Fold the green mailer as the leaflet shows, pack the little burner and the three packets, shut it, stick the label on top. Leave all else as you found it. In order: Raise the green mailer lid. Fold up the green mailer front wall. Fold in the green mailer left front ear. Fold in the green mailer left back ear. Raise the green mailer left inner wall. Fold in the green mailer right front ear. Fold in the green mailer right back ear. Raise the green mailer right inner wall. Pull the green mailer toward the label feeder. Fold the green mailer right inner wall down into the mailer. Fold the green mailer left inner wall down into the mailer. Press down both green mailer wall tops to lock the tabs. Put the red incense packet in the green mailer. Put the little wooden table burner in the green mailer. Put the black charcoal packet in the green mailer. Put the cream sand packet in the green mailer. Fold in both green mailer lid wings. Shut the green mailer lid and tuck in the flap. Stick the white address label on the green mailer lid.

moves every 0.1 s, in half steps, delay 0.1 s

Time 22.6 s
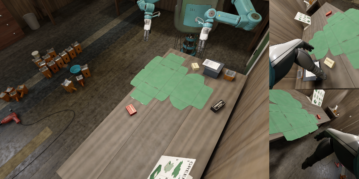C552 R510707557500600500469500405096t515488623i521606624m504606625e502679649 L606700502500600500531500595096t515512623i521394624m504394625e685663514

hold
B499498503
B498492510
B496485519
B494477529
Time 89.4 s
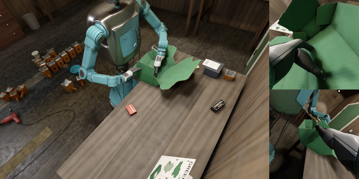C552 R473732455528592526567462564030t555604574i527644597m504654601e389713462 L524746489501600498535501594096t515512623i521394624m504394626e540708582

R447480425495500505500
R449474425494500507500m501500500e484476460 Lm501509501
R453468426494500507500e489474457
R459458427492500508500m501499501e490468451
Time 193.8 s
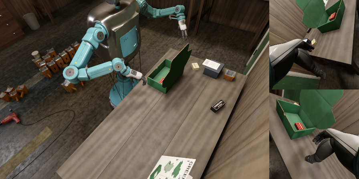C552 R486717435505600508598497479062t515508624i521585625m504585625e389672418 L584717561508599491478510597096t515511623i522395625m504395625e524696629

B503501492
B509503480
B515505466
B520507453
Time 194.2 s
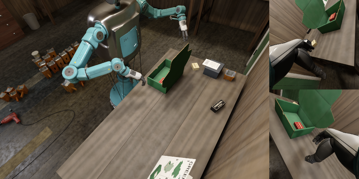C552 R485717433505600508597497476062t515508624i521585625m504585625e387672419 L586717556508599491481511598096t515511623i522395625m504395625e528696626

B524508442
R500500498 B527508434
B529509430
B530509429
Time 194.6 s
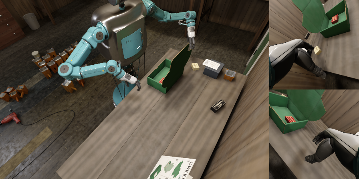C552 R476717424506600507592497460062t515508624i521585625m504585625e378672427 L597717528506599490498510599096t515511623i522395625m504395625e552696606

B529509430
B527508435
B524507442
B520506452
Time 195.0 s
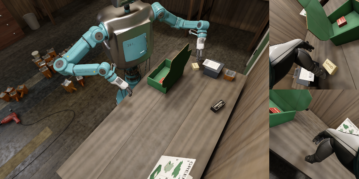C552 R463717414508600505581497441062t515508624i521585625m504585625e368672439 L603717490504599489519510598096t515511623i522395625m504395625e576696577

B515505465
B509503479
hold
hold
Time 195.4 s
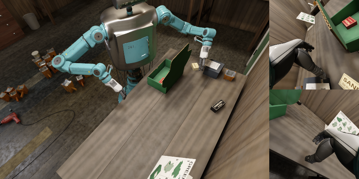C552 R455717410508600504574497432062t515508624i521585625m504585625e363672445 L603717470502599489530510595096t515511623i522395625m504395625e586696559

hold
hold
hold
hold
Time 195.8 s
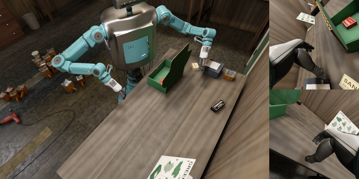C552 R455717410508600504574497433062t515508624i521585625m504585625e363672446 L603717470502599488530510595096t515511623i522395625m504395625e586696559

L506500501
L540502505495506493500
L578502509491512486500
L595502513489516483500
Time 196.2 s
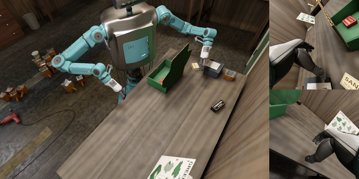C552 R455717410508600504574497432062t515508624i521585625m504585625e363672446 L606717470504599487532511594096t515511623i522395625m504395625e587695559

L597504513490516481500
L597504513490514481500
L597504513490514481500
L597502513490516481500
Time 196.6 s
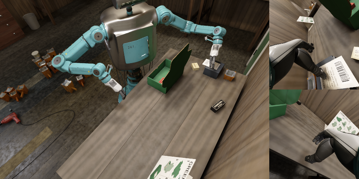C552 R455717410508600504574497432062t515508624i521585625m504585625e363672446 L630718473515596477545514588096t515511623i522395625m504395625e592691555

L595504513490516479500
L597504513490514479500
L592504512492512482500
L556502508494508489500
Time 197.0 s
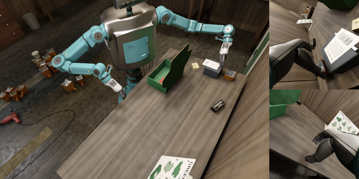C552 R455717410508600504574497432062t515508624i521585625m504585625e363672446 L649718475524592469556514582096t515511623i522395625m504395625e597687549

L520502502
hold
L500500500
L502504498
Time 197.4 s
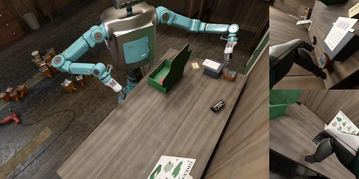C552 R455717410508600504574497432062t515508624i521585625m504585625e363672446 L656719476527590465559513580096t515511623i522395625m504395625e600684545

L509526486
L515548470t500498500i500502500m500502500
L516560463500498500500t500496501i499504501
L516560463t500499500m500503500
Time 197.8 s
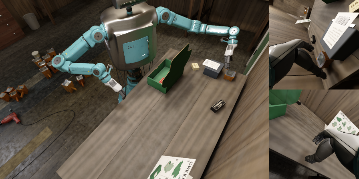C552 R455717410508600504574497432062t515508624i521585625m504585625e363672445 L658726472527590465559513580096t515510624i521397625m504396625e600685537

L512560466t500497501m500501501
L509554467t500493502i500504501m500502501
L508540475t500496500i500502500m500503500
L505524485t500498500i500501500m500501499
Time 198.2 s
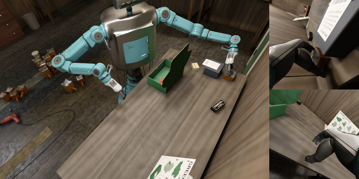C552 R455717410508600504574497432062t515508624i521585625m504585625e363672445 L661736466527590465558513580092t515506625i521400626m504398626e601684527

L502512492t500496501i500502501m500501500
Lt500494501i500504501m500501500
Lt500491501i500507501m500503500
Lt500495500i500504500m500502500
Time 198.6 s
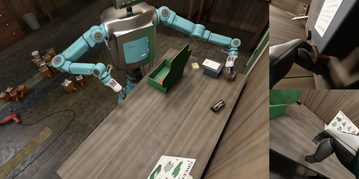C552 R455717410508600504574497432062t515508624i521585625m504585625e363672445 L661740463528590465558513580082t516500626i521403627m504400625e601683522

Lt500495500i500503500m500502500
Lt500496500i500502500m500502500
Lt500495500i500504500m500503500
Lt500496500i500504500m500503500
Lt500496500i500504500m500503500
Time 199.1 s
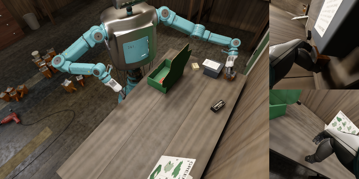C552 R455717410508600504574497432062t515508624i521585625m504585625e363672445 L661740463528590466558513580068t516491626i521410627m504405625e601683522

Lt500497499i500503500m500503500
Lt500497499i500503500m500503500
Lt500497499i500504499m500503500
Lt500495499i500506499m500505500
L500496502t500493499i500506499m500506500
L499480514t500491499i500507500m500507500
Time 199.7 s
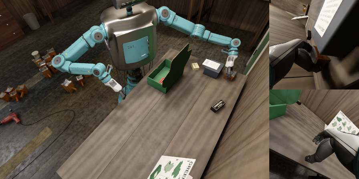C552 R455717410508600504574497432062t515508624i521585625m504585625e363672445 L661740464528590466558513580060t516488625i521415626m504411625e601683522

L496460526t500490499i500508500m500506500
L493450531t500490499
L492452529t500489499
L494472517
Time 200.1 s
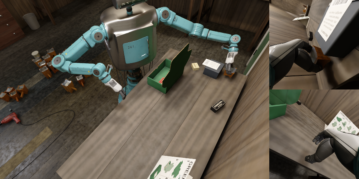C552 R455717411508600504574497433062t515508624i521585625m504585625e363672445 L661733468528590466558512580058t516488625i521416626m504414625e601685531

L499490506
L500498500
hold
hold
hold
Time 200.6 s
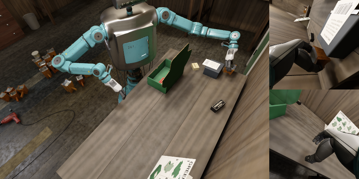C552 R455717410508600504574497432062t515508624i521585625m504585625e363672445 L660729470528590466558513580058t516488625i521416626m504414626e600685535

hold
R494500499 L493466486493500503500
R490500500 L483432474487502505500
R488500499 L464422478486502507500
R488500499 L447432490490504510500
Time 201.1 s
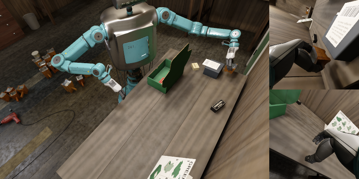C552 R454717410508600504574497432062t515508624i521585625m504585625e362670446 L657720466525588460559519579058t516488625i521416626m504414626e600685537

R488500499500498500500 L431448505493504513500
R487500501 L421462515499504514500
R487500501 L415472522501506515500
R487500501 L420476521501506515500
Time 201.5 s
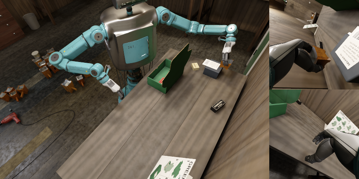C552 R452717410508600504574497433062t515508624i521585625m504585625e360666447 L644710467518588457558526577058t516488625i521416626m504414626e597688545

R492500500 L450486514
L483494504501502504500
L498500500
hold
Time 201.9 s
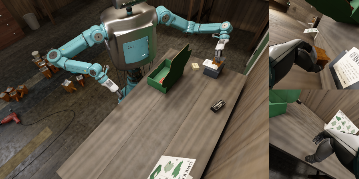C552 R450717410508600504574497433062t515508624i521585625m504585625e359663448 L633707470511590457559529576058t516488625i521416626m504414626e593691551

hold
hold
hold
R498500500
hold
